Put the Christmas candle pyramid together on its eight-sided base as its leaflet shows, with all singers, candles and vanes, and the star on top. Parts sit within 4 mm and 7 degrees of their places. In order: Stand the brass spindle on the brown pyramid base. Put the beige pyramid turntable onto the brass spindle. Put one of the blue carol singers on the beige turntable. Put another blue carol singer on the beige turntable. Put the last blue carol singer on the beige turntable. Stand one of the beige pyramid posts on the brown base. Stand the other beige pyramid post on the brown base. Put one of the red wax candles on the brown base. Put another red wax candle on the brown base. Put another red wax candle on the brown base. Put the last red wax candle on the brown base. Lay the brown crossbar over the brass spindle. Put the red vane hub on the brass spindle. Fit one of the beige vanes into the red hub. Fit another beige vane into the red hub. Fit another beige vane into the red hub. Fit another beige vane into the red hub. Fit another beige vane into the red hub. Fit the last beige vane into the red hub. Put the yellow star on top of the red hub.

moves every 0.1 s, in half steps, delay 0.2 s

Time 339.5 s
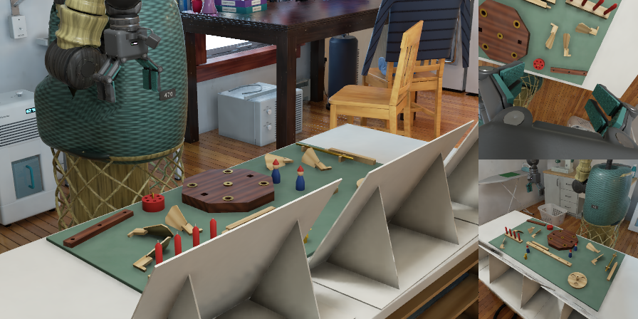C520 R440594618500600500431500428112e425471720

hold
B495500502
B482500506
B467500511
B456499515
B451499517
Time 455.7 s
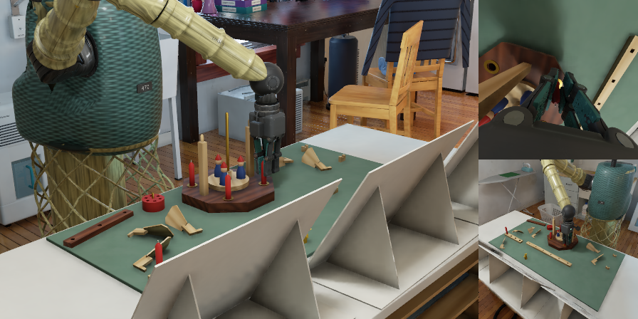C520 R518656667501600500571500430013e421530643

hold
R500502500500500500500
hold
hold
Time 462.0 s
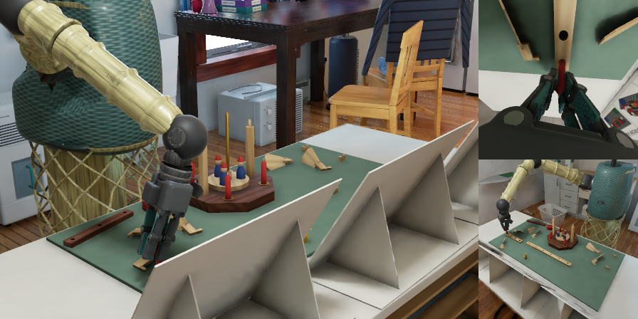C520 R455654552470594483550501414013e385544623

R471462592e437452520
R470468605e440452523
R476470609e452454524
R483474611e461458525
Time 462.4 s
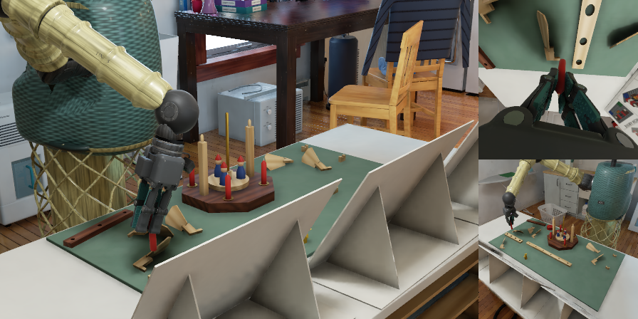C520 R450645565470594482551500414013e374535627

R488476611e469462524
R493478613e478464524
R500478615e486464523
R506478614e497466523
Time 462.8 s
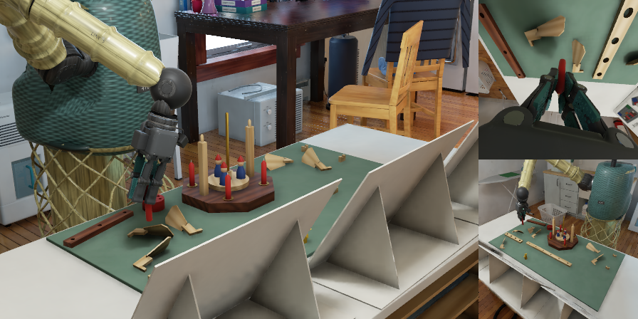C520 R447639588470594482551500414013e364525632

R512482612e507468523
R518484612e519468525
R524484611e527468523
R529488611e538470523
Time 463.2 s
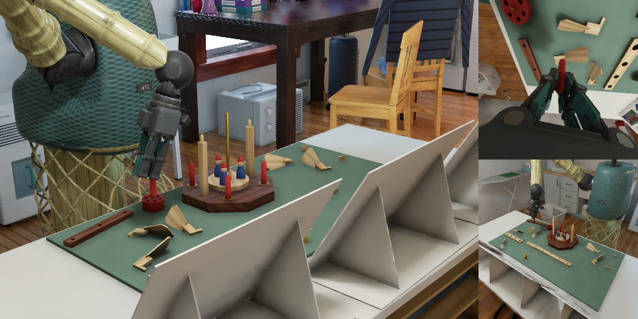C520 R448635613470594482551500414013e363517638

R535490611e549472523
R542492606e557474524
R545494605e565476527
R552498604e574480528
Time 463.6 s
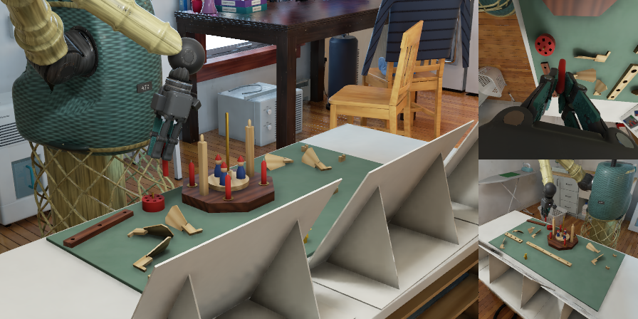C520 R452632633470594482551500414013e371510643

R559500601e581484529
R566504596e587488531
R569508593e591494532
R572514591e596500534
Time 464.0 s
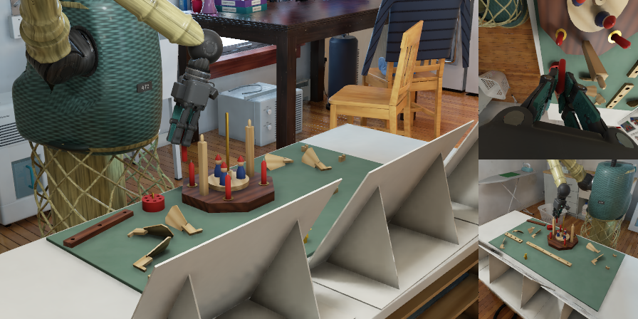C520 R464631658470594483551500414013e386505650

R575520586e598508533
R574532573e598518529
R566542561502500499500e592524525
R547550541e575528514
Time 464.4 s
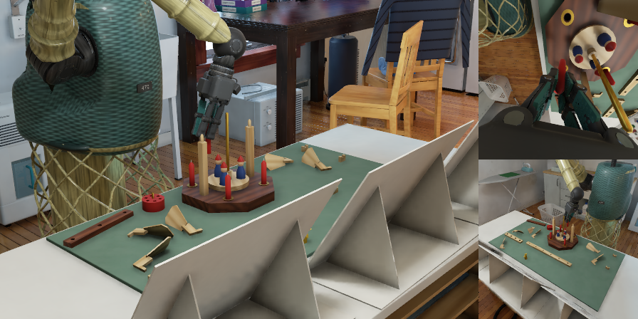C520 R479634677470594483550501414013e407504658

R529552523
R510544509
R500532500502500499500
R497516499
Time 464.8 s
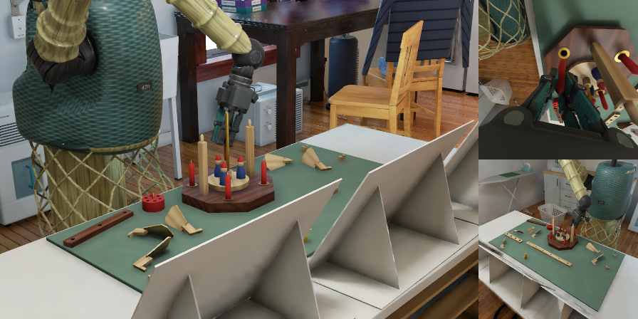C520 R489643686469594483550501414013e423509662

R500506500
hold
hold
hold
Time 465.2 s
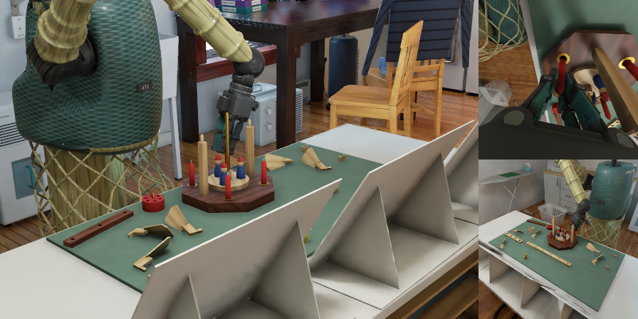C520 R489648686470594484550502414013e425511661

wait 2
R500500500
R500502500499500498500
R500504500
R498506501
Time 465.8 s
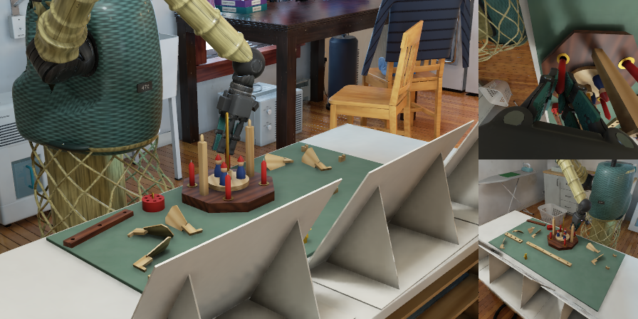C520 R489648686470594484550502414013e426512661

R498508501
R500506500
R500506500
R500508500
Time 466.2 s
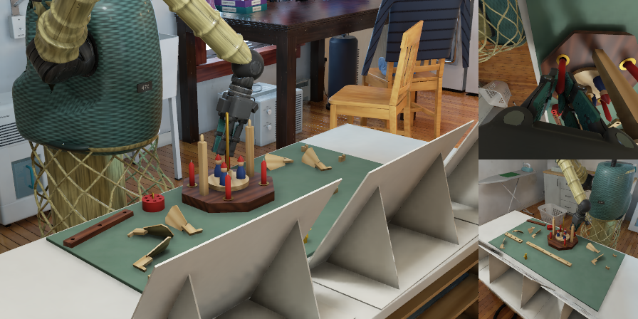C520 R489650686470594484550501414013e426512661

R500510500
R500510500
R500510500
R501510502
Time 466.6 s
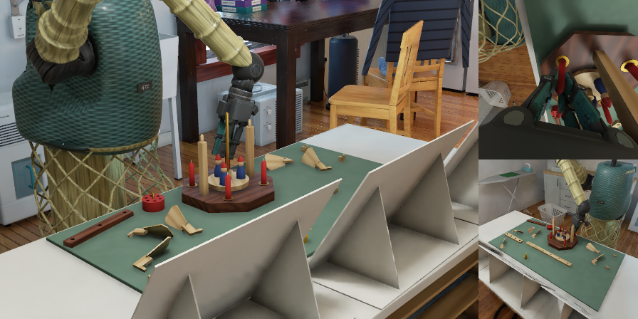C520 R489651686470594484550501414013e427513661

R501508502e502508495
R500508500
R500508500
R500510500
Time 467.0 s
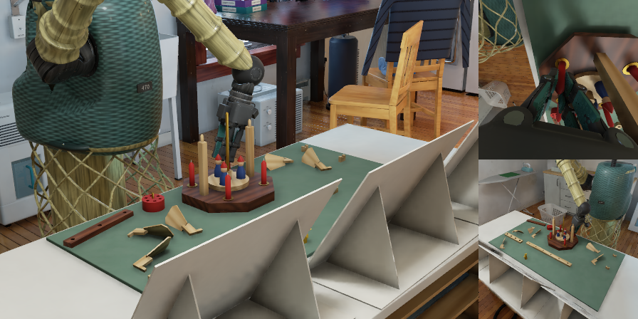C520 R489653686470594484550501414013e428514661

R501510502
R501508502
R500504500
R500502500
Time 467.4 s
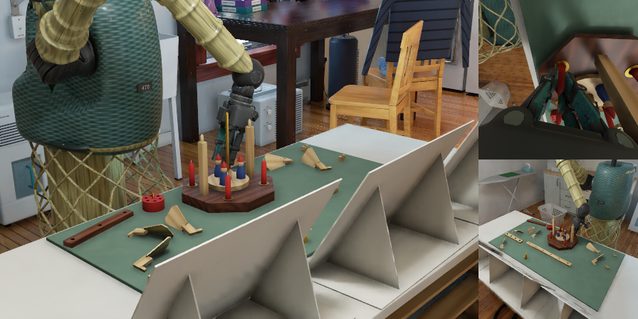C520 R489656686470594484550501414013e429515660

hold
hold
R500500500
hold
hold
hold
R500500500500500500511
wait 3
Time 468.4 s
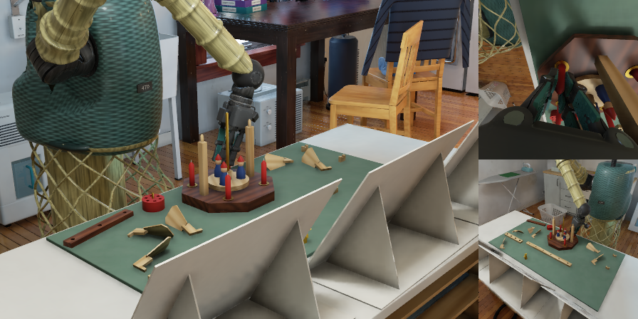C520 R489656686470594484550501414018e429515660

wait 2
R501482502
R498462501
R497446499502498499500
R494438496503494497500e449474491
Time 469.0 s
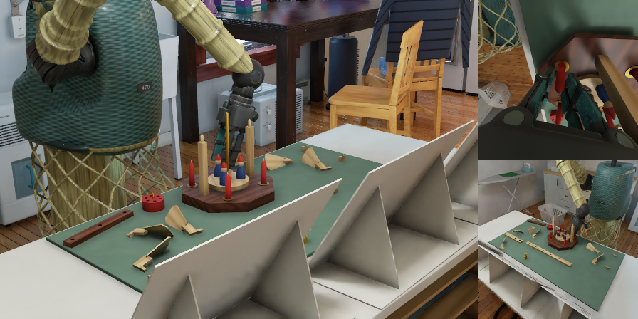C520 R489655686470594484550501414024e429515661

R474434478507490495500e417476472
R453434459510486492500e382480456
R434456441513482490500e364496439
R422484431515478489518e356518430
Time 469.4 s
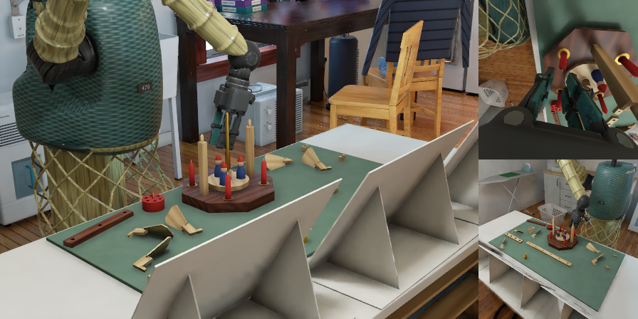C520 R487642684473595485554502416024e417509658

R419510425514476488500e355534428
R420522427514476486500e356548434
R419528430512478486500e356558440
R422534431510478487500e359568448
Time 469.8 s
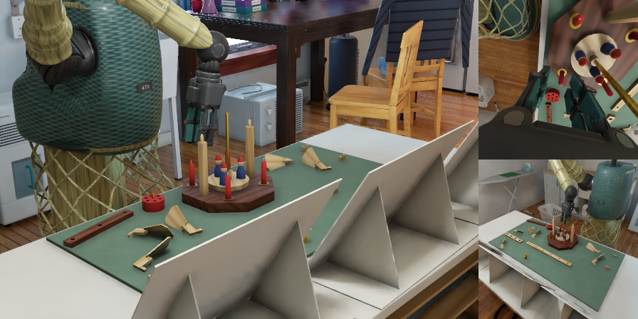C520 R471637670484598492567505426042e386512644

R423538430510478487500e363574457
R424542432508482488500e370578469
R427546433505488491500e383574479
R429548434503492497500e399570486
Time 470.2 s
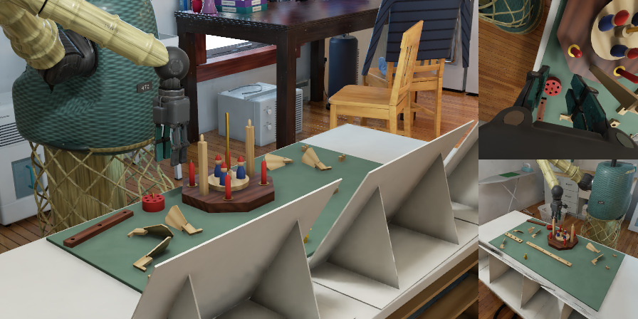C520 R454644654495600499579503439042e355526632

R434546439e419560492
R440544443498500501500e432552498
R450538453e448542500
R461532464e463532500
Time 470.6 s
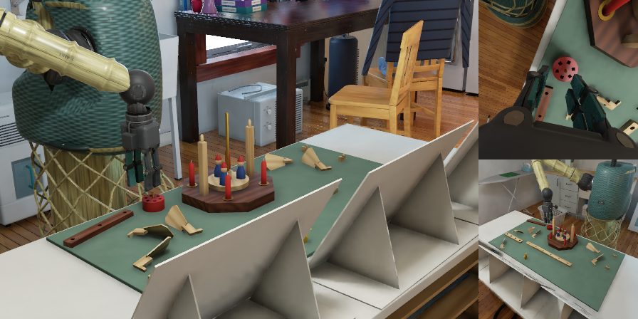C520 R438655640500600503583501444042e331542628

R475524476e480520499
R486518486e491512499
R493510494
hold
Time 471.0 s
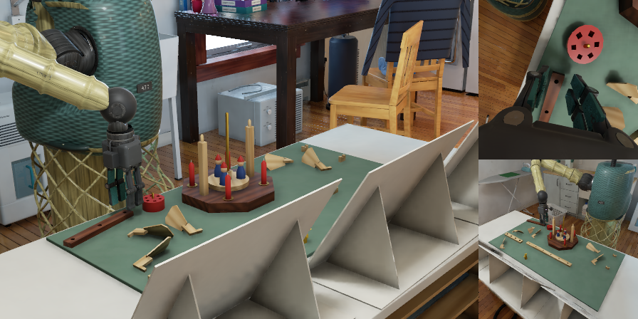C520 R429662632500600502583501444042e322550628

hold
hold
hold
R500506500
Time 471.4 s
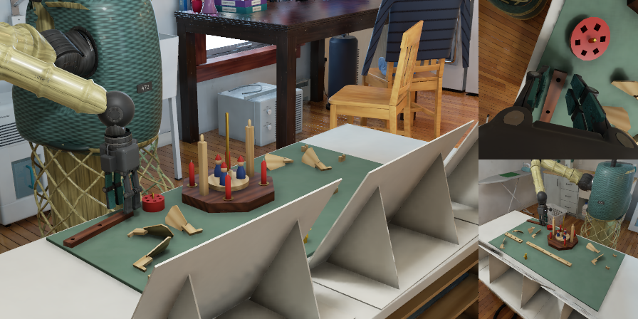C520 R428664631500600502583501444042e321551628

R500512500498500501500
R500518500
R501520502
R501518502
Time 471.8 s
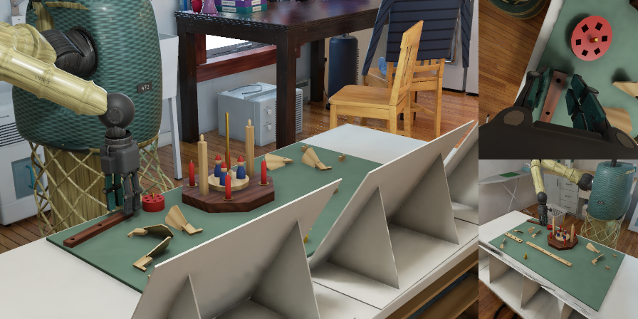C520 R428665631499600501583501444042e322551628

R500512500
hold
R501500502
R501500502500500500475
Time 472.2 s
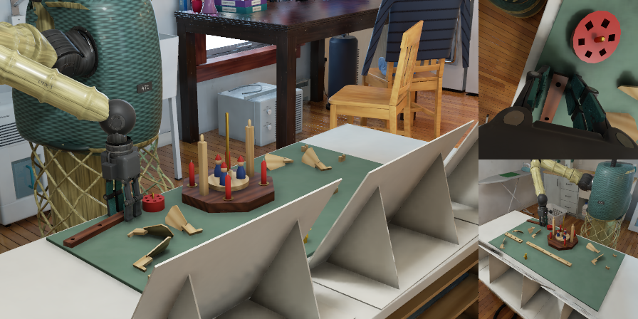C520 R428669631499600501583501444042e324551627

hold
hold
hold
hold
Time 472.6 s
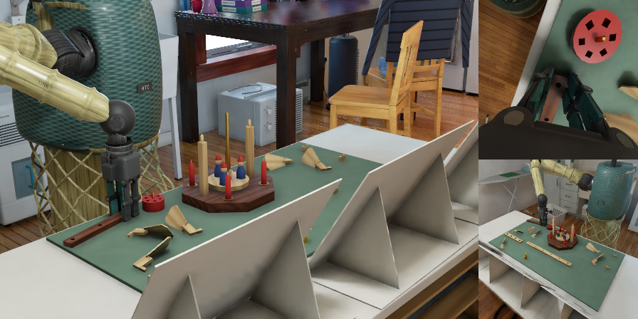C520 R428669631499600501583501444025e324551627

hold
R505478507e497494503
R511458515500502500500e496486506
R521440535e510470509
R536432555501502502500e530454509
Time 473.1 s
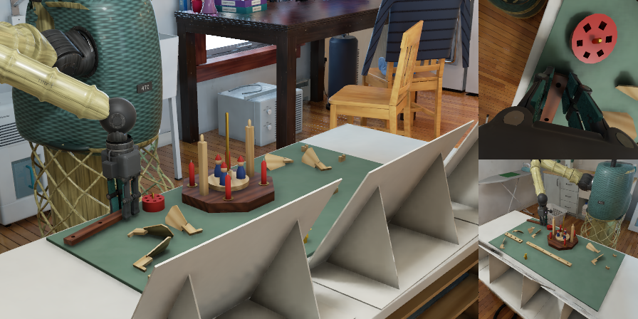C520 R429666632499600501583501444026e324551627

R548428564501504502500e548442511
R553430567500506500500e557438511
R557432565500506500500e561438512
R562434565502506499500e567440516
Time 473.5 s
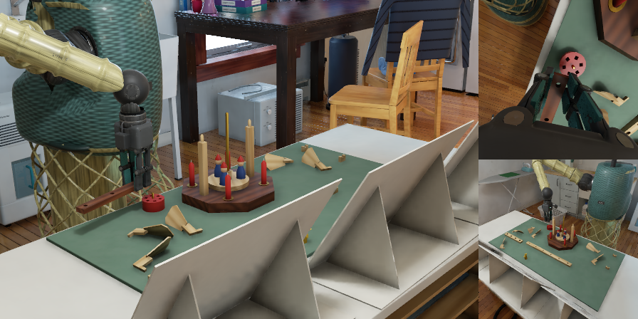C520 R436654641499600501581501442026e329542629

R567436563502506499500e570442519
R569436558e574444521
R573436556502504499500e576444523
R576438553502506499500e575450525
